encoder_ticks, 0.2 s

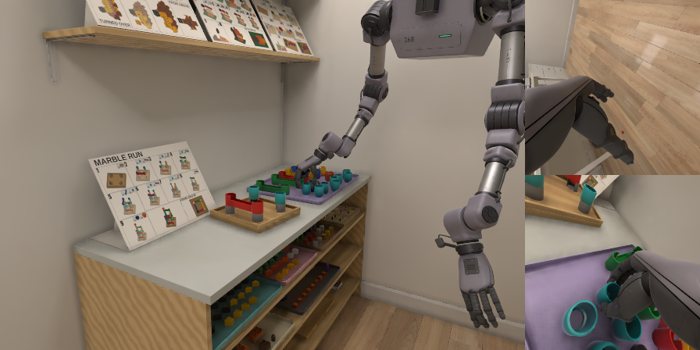R joints -41 20 81 -43 -23 95, 161 -452 784, 0 0 -100, 76 -65 0, 33, tips 15 22 124, 22 69 125, 5 71 125, -11 40 64, -27 38 58. L joints 8 9 39 147 37 -152, 323 352 661, -40 37 -84, -91 -28 31, 96, tips 15 12 123, 26 -105 124, 5 -106 125, -16 -106 122, -40 -102 103. Torso joints 636. Base. Camera 1304 647 1224, -61 -75 -24, -78 63 0
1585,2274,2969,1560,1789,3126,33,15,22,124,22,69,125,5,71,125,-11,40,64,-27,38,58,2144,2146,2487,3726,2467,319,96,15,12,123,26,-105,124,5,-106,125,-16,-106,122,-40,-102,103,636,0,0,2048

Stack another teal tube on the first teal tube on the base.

1562,2284,3019,1601,1763,3092,17,17,42,119,22,59,122,5,62,122,-11,40,61,-27,37,56,2144,2146,2487,3726,2467,319,96,15,12,123,26,-105,124,5,-106,125,-16,-106,122,-40,-102,103,636,0,0,2048
